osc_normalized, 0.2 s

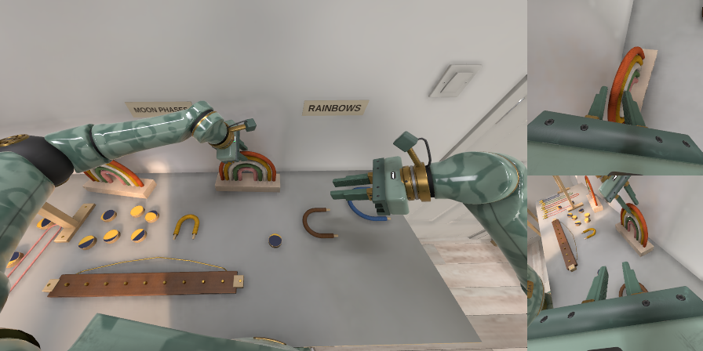R 432 -120 234, 22 79 -57, 97 -24 5, 26. L 594 145 170, 50 -26 -82, -86 -13 -49, 28. Base. Camera 160 12 553, 67 10 -74, 15 -99 0

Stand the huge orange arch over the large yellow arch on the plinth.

[0.000, 0.000, 0.000, 0.000, 0.000, 0.000, 0.52, -0.010, 0.006, 0.020, 0.000, 0.000, 0.000, 0.49, 0.000, 0.000, 0.000]
